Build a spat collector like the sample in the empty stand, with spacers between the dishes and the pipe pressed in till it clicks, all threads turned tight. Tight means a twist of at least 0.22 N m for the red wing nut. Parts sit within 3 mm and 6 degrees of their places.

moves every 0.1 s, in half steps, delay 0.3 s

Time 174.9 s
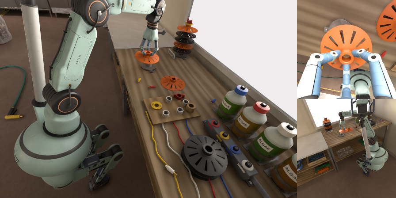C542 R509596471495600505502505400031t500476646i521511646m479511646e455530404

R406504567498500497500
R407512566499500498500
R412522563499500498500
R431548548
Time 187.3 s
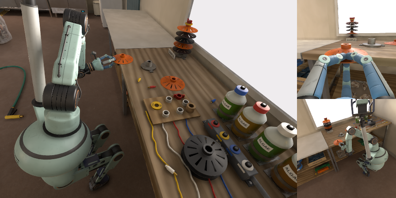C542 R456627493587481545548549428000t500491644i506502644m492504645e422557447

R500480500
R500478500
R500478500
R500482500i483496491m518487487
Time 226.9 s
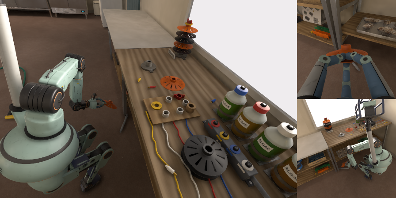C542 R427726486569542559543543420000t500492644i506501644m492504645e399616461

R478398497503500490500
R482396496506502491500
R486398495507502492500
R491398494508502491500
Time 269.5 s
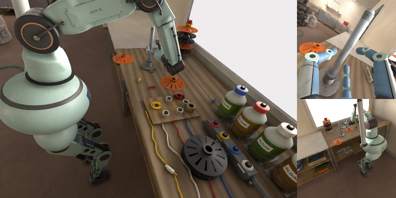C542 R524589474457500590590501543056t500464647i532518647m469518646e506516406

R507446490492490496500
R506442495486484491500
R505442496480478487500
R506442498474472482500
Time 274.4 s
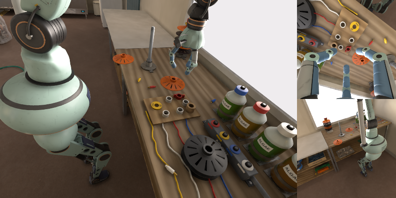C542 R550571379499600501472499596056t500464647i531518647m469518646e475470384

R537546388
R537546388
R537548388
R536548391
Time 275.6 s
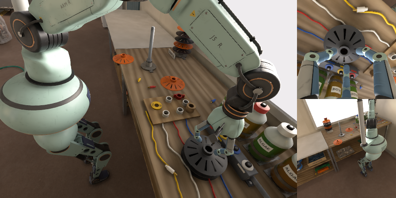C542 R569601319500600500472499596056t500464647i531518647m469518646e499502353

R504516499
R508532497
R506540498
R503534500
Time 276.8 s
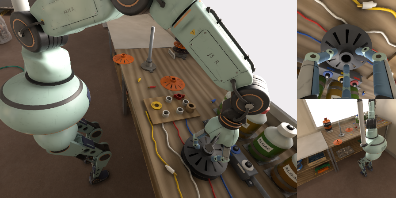C542 R571609319500600500472500596046t500470647i527516647m473516647e501507352

Rt500504498i495496497m504498498
Rt500509496i488493494m511494495
Rt500514494i482490491m516491492
Rt500514494i482490491m517490492
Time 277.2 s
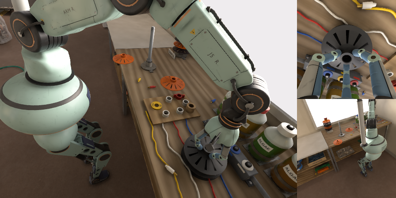C542 R571609319500600500472500596034t500476648i522513648m478513647e501507352

hold
hold
R500482500
R500462503
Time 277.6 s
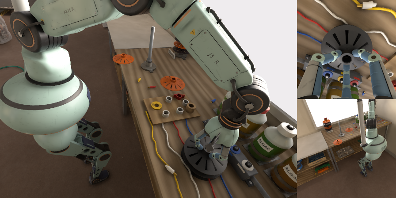C542 R571609319500600500472500596032t500477647i521512647m478513647e501507352

R497438512
R491424529
R481426561
R469440590
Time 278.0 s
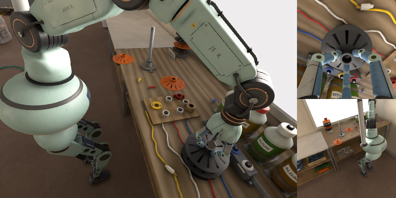C542 R570601320500600500472500596032t500477647i521512647m478513647e499503354

R464450606
R464460609
R463464612
R463464612
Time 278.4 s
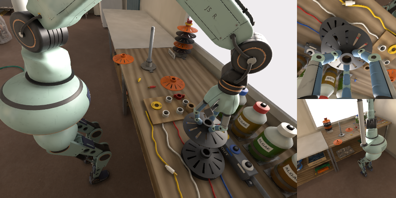C542 R564587338501600500472501596032t500477647i521512647m478513647e492487365

R463462612
R463464612
R463464612
R464464613
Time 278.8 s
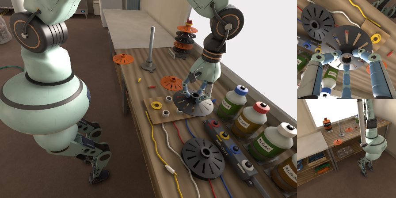C542 R556579362501600499472501596032t500477647i521512647m478513647e482475378

R463464612
R463464612
R463464612
R463462615
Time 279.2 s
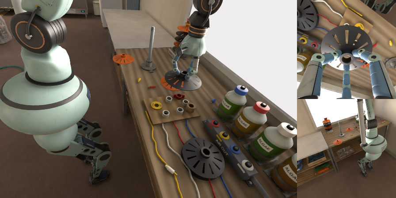C542 R548572387500600499472501596032t500477647i521512647m478513647e472468388

R464462613
R463464612
R463464612
R463466612
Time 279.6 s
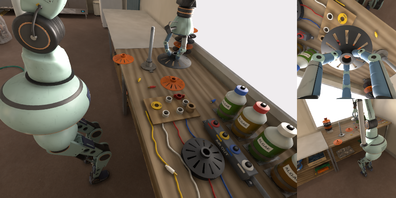C542 R540563412500600499472501596032t500477647i521512647m478513647e464464395

R463466615
R463466612
R462468613
R463474615
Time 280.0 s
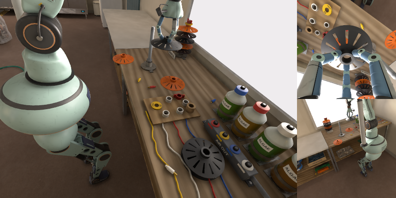C542 R532556437500600499472501596032t500477647i521512647m478513647e459464401

R463484615i483491492m516490492
R461494616
R464504603503500500500
R471512586
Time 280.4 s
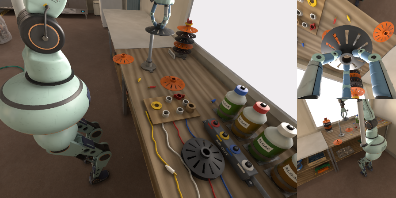C542 R524550462500600499472501596032t500477647i521512647m478513646e459466410

R484522552
R494528519
R498520501
hold
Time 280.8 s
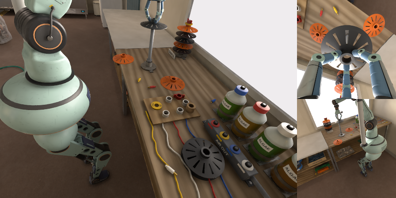C542 R518552480500600499472501596032t500478647i521513647m478512646e460471419

hold
hold
R502508499t500511495i484492493m515491492
R502518496t500509496i487494494m513493494
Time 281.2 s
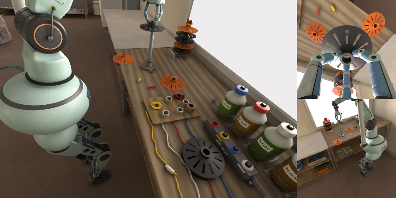C542 R517555481500600500472500596032t500478647i521513647m478512646e461471420

R500524497t500508497i488495495m511494495
R499526498t500507497i490496496m510495496
R500536500t500506497i491496496m509495496
R500550500t500505498i492496497m508495497
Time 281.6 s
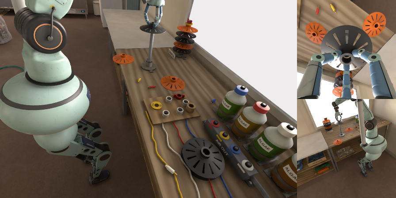C542 R518558480500600500472500596032t500477646i521513647m478513646e461471420

R500562500m508496497
R500566500
R500560500i493497497m507496497
R499548498503498500500t500505498
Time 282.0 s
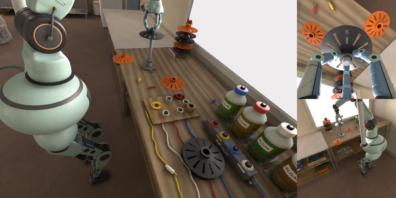C542 R518569480500600500472500596033t500477646i521513647m478513646e463474422

R500528497512498503500
R500512497522500506500t500504499i494497498m506497498
R501502494529500509500
R501498494533500511500
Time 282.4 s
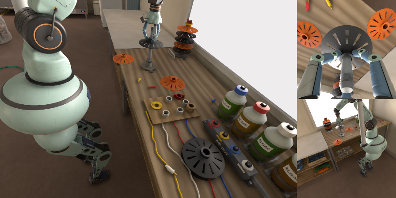C542 R518580480499600504471496596033t500477646i521513646m478513646e466476423

R501496494536500511500t500503499i495498499m506498498
R500496493536500511500i495497498
R501498492536500511500t500504499i494496498m507497497
R502500493534500512500i493496497m509496496
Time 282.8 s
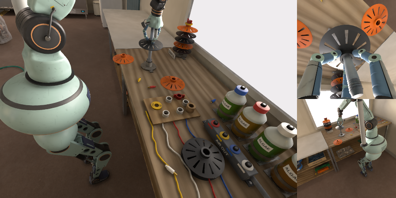C542 R518579480492596527473472592034t500476646i522514647m477513647e467473417

R500514497522500509500
R500528500t500504499i495497498m504497499
R498538501i498498499m502498500
R498536501
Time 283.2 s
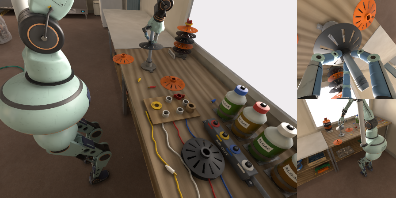C542 R518579479486587547476451583025t500479646i517510645m482511644e470473412

Rt500504499
R498506501m504498499
Ri498499500
R500500500
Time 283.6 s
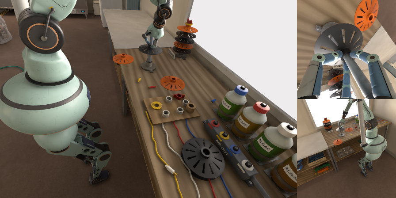C542 R518586479485587548476450583024t500480646i516510645m482511645e472475414

hold
hold
hold
hold
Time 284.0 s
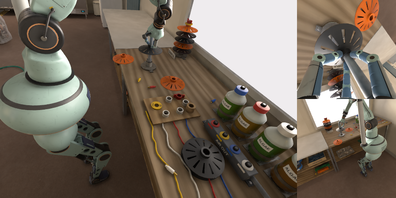C542 R518586479485587548476450583024t500480646i516510645m482511646e472475414

R498526501t500501499i499500500m502498499
R497550502
R497556502t500502499
R498550501t500503499i498499499m504497499
R498550501t500504499i497498499
R498548501
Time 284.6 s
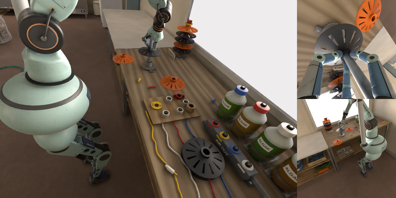C542 R518592479485587548476450583025t500479646i516510645m481511645e475479416

R498542501m505498498
R498532501t500503499i498499499m504498498
Rt500501500i499500500m501499500
R498504501t500499500i501501500m499500500
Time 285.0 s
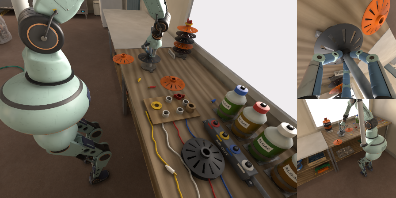C542 R518602479485587548476450583024t500480646i516510645m481510646e480484419

R498500501t500496500i503502500m497501500
Rt500495500i505503500m496503500
R498500501t500485500i513507501m487508501
Rt500488500m490506501
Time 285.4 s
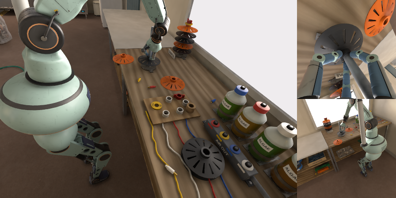C542 R518605479485587548476450583026t500478646i516510645m480511646e480485419

Rt500492500i509505501
Ri505502500
hold
R504486495
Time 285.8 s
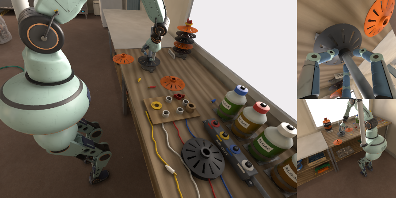C542 R518605479485587548476450583051t500465646i528516646m470517647e480485419

R507470485
R512462456
R522462422
R529468394
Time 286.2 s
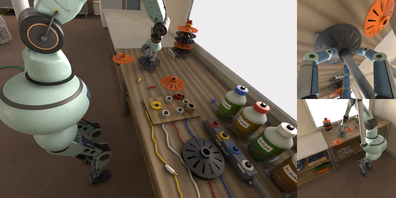C542 R518602478485587548476450583055t500464646i531517646m469518647e479483417

R534476381500500500500
R528490377496500498500
R526504374490500497500t500503500i497499500m503498500
R523514373485500496500t500502500m504498499
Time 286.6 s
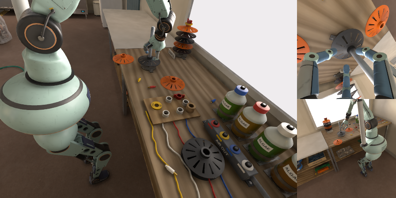C542 R523595460486586548476450583055t500464646i531518646m469518647e478477406

R522518375478500494500i498499500m502499500
R522520375472500493500t500503499i496498499m504498499
R520520376468500491500t500502500i499499500m501500500
R522522375467500489500t500504500i495497499m505497499
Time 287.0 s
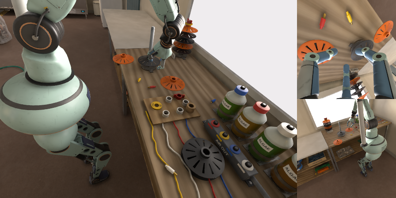C542 R529596432488590542475457587050t500466646i529517646m472516646e479475396

R523520376466500491500t500500501i501500501m499501501
R522522375468500491500
R522524375471500491500
R520528386478500494500
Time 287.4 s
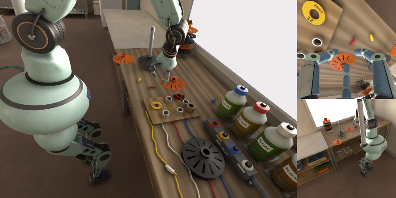C542 R533601404494598521473478594044t500469646i526515646m474515646e480474389

R518532400484500495500
R514532428
R507532460
R503522483
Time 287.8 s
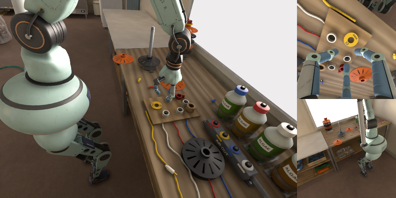C542 R537606377499600503472497596047t500468647i528516647m472516647e484477382

hold
hold
hold
R502512499
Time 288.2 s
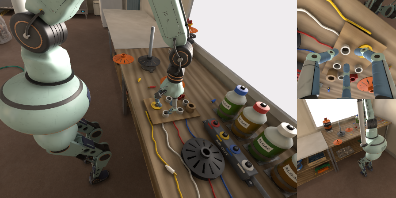C542 R539611369500600501472499596047t500468647i528516647m472516647e487480379

R502524499
R502534499
R502536499
R500534500
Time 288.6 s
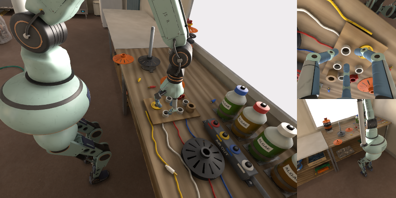C542 R539613369500600500472500596047t500468647i528516647m472516647e489482379

R500526500
R500514500
hold
Rt500506500i494497500m506497500
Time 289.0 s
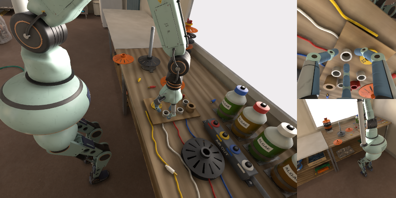C542 R539621369500600500472500596047t500468647i528516647m472516647e493486379

Rt500512500i489494500m511494500
Rt500507500i494497500m506496500
Rt500505498i493496497m507496497
Rt500509496i488493494m512493494
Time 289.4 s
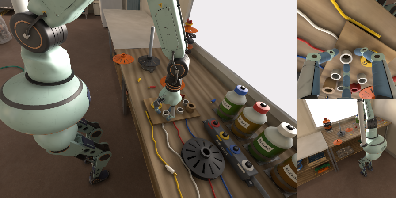C542 R539621369500600500472500596042t500471647i525514647m475515647e493487379

Rt500514494i483490491m517490491
Ri484491493
Rm515491493
hold
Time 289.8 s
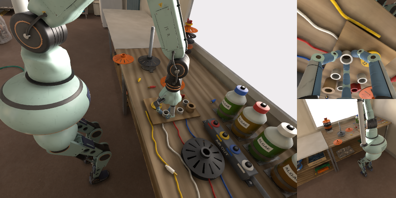C542 R539621369500600500472500596026t500479646i519510645m482511645e493487379

hold
R500482500
R500460500
R499434508
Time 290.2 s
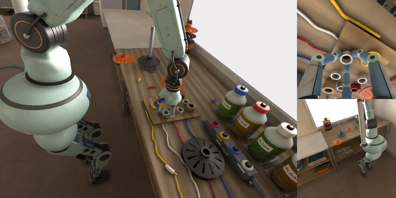C542 R539621369500600500472500596025t500479646i518510646m482510646e493487379

R497414522
R491406552
R484412579
R481424596
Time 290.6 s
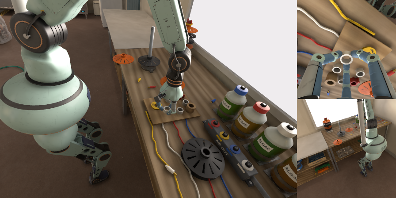C542 R539611370501600500472500596025t500479646i518510646m482510646e485478381

R480436604
R479440610
R479440613
R479442613
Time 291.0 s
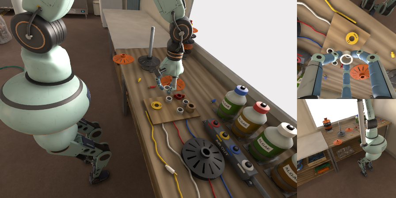C542 R535592388501600500472500596025t500479646i518510646m482510646e472468390

R478442611
R479442613
R479442613
R479444610
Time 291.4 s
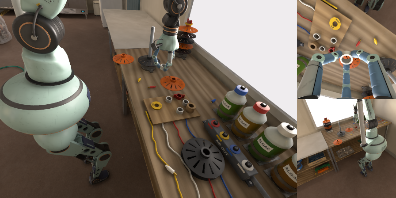C542 R531579412501600500472501596025t500479646i518510646m482510646e462464397

R479442610
R479444613
R479448613
R478454615
